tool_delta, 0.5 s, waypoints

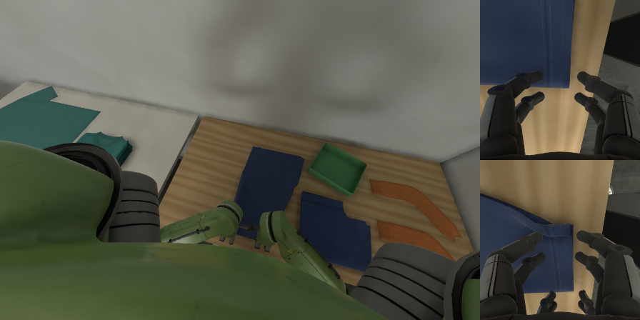R 99 731 52, 0 100 0, -28 0 -96, 48, tips 18 -32 147, 18 32 147, -18 32 147, -18 -32 147. L -38 733 78, 0 100 0, -25 0 -97, 48, tips 18 32 147, 18 -32 147, -18 -32 147, -18 32 146. Base. Camera 789, 0 88 48, 100 0 0

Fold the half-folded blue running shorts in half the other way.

R501510508500500496501t500500500i500500500m500500500r500500500 L500502506500500498501t500498500i500500500m500500500r500499500 B500500500
